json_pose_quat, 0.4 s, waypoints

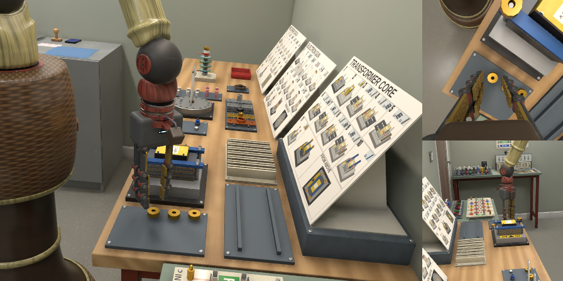R 308 -481 57, -1 1 -100, 98 20 -1, 37. Base. Camera 113 -1156 498, 39 83 -41, 92 -39 9
{"arm": {"position": [0.308, -0.481, 0.057], "rotation": [0.008, -0.633, -0.774, -0.003], "gripper": 0.037}, "base": [0.000, 0.000, 0.000]}

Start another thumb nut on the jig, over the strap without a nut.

{"arm": {"position": [0.309, -0.485, 0.029], "rotation": [0.005, -0.601, -0.799, -0.001]}}
